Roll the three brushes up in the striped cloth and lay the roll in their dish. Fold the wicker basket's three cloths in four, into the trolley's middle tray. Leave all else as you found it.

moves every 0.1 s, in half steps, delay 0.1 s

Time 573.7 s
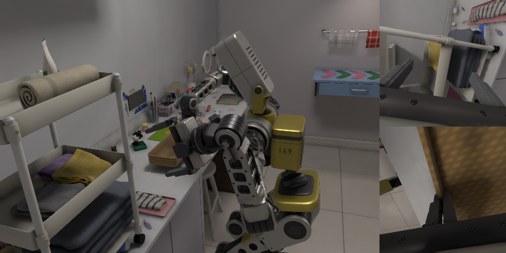C523 R494675603500600500407500537005e542602656 L478597432421541546535591479110e540642424

R479508450
R478508448
R479506450e465498461
R483504459e474496467
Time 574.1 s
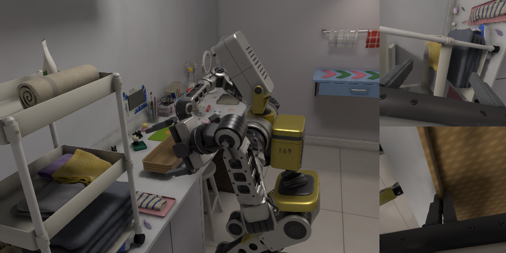C523 R489677592500600500407500537005e533603648 L478597432421541546535591479110e540642424

R488502472
R494502486
hold
hold
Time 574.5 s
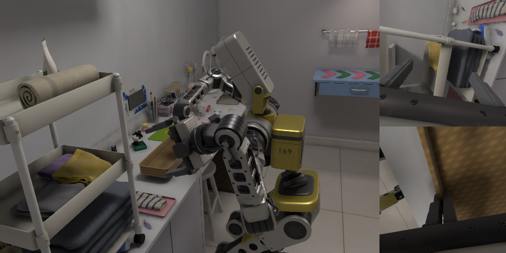C523 R487678587500600500407500537005e528603643 L478597432421541546535591479110e540642424

hold
R500502500
R500506500
R500508500
R500510500
R500510500
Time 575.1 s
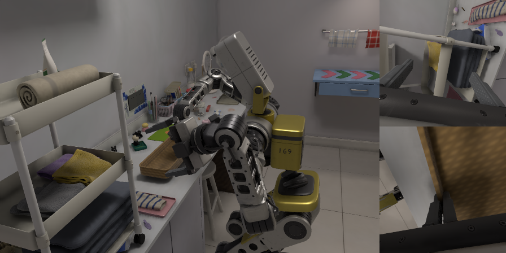C523 R487679587500600500407500537005e528603643 L478597432421541546535591479110e540642424

R500510500
R500510500
R500510500
R500510500500502503500
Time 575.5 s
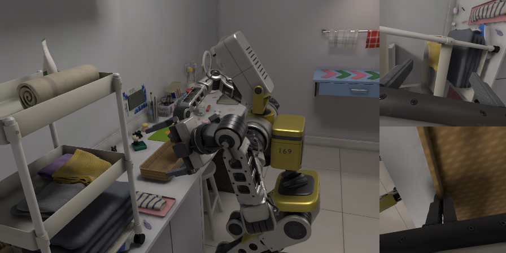C523 R487682587500600500407500537005e527605643 L478597432421541546535591479110e540642424

R500510500
R499506501500500500500
R499504501
hold
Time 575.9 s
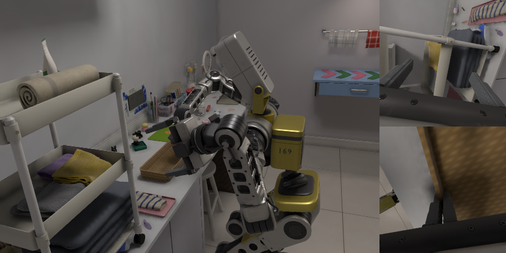C523 R487684587500600500407500537005e527606643 L478597432421541546535591479110e540642424

hold
R500502500499500501510
R500502500499500501525
hold
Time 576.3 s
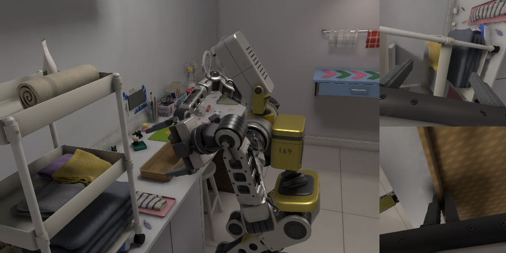C523 R487684587500600500407500537015e527606643 L478597432421541546535591479110e540642424

hold
R500494500
R500486500
R500478500
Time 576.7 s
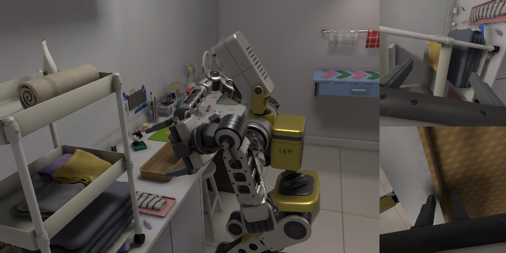C523 R487683587499600500407499537030e527606643 L478597432421541546535591479110e540642424

R500468500500500500504
R501452501e513472498
R506440503500500500509
R516438510
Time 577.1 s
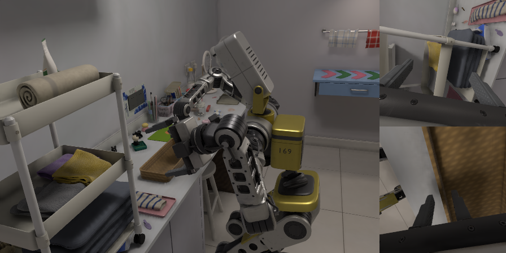C523 R488674587499600500407499537043e529602643 L478597432421541546535591479110e540642424

R526442516501500499514
R533446520
R539452523500500500513
R543458527e546480527
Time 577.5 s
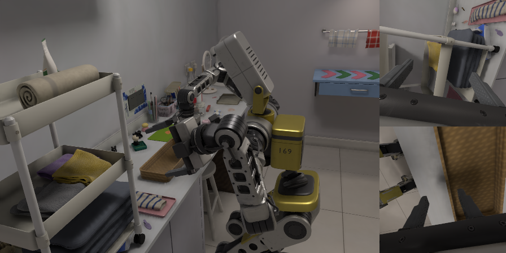C523 R494662591499600500407499537069e536596647 L478597432421541546535591479110e540642424

R546460527499500499512e549480527
R549464527
R550470529501500499512
R554476530
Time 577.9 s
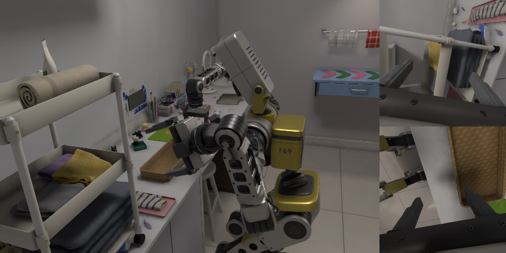C523 R504653597499600499407500537093e547593654 L478597432421541546535591479110e540642424

R556478528500500500511
R554478530
R553478528501500499505
R544482523
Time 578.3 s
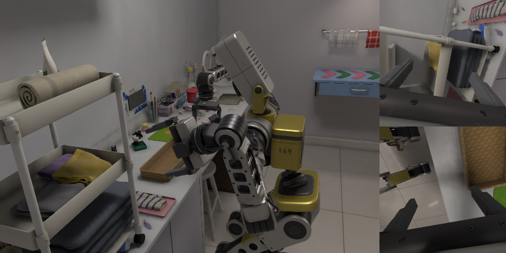C523 R516648604499600500407499537110e558593661 L478597432421541546535591479110e540642424

R531488516499500499500
R516496510
Re507494498
hold
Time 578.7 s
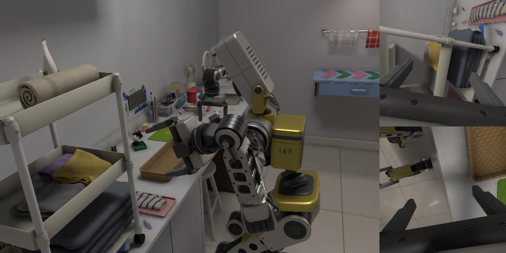C523 R522646607499600499407500537109e566595665 L478597432421541546535591479110e540642424

hold
hold
hold
hold
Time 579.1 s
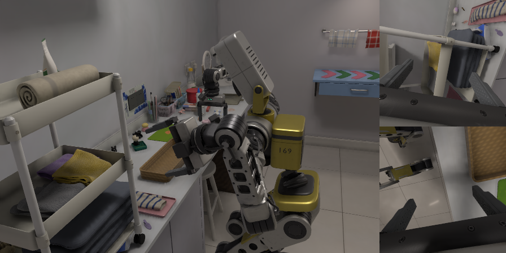C523 R522646607500600499407500537109e566594664 L478597432421541546535591479110e540642424

hold
hold
hold
hold
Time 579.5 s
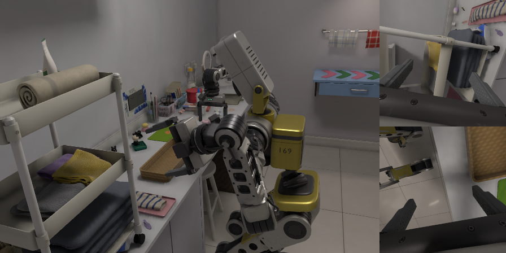C523 R522646607500600499407500537109e566594664 L478597432421541546535591479110e540642424

done
